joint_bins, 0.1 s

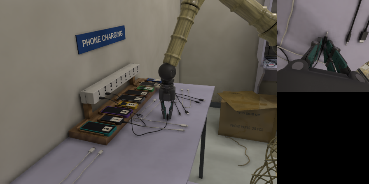R joints 133 14 11 111 -38 -28 138, 690 -219 823, 0 1 -100, -96 27 0, 17. Torso joints 595. Base. Camera 901 799 1356, -6 -93 -36, -100 8 -5

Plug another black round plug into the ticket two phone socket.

127 128 128 128 128 129 128 39 128 128 128 128
